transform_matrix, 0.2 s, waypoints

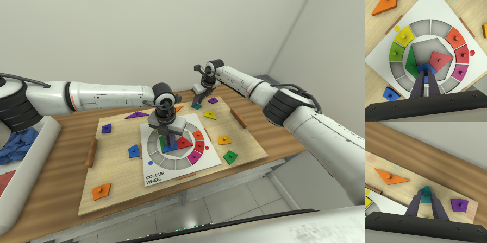R 708 -177 49, 31 14 -94, 42 -91 0, 32. L 443 4 49, 0 0 -100, -44 -90 0, 12. Base. Camera 148 -11 521, 66 -9 -74, -14 -99 0
right matrix: 0.853 0.422 0.307 0.708 0.397 -0.906 0.144 -0.177 0.339 -0.001 -0.941 0.049; gripper: 0.032
left matrix: 0.897 -0.443 0.002 0.443 -0.443 -0.897 -0.002 0.004 0.003 0.000 -1.000 0.049; gripper: 0.012
base: 0.000 0.000 0.000

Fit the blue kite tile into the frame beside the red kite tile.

right matrix: 0.853 0.422 0.308 0.708 0.397 -0.907 0.144 -0.177 0.339 -0.001 -0.941 0.043
left matrix: 0.896 -0.444 0.003 0.443 -0.444 -0.896 -0.001 0.004 0.003 0.000 -1.000 0.045; gripper: 0.000
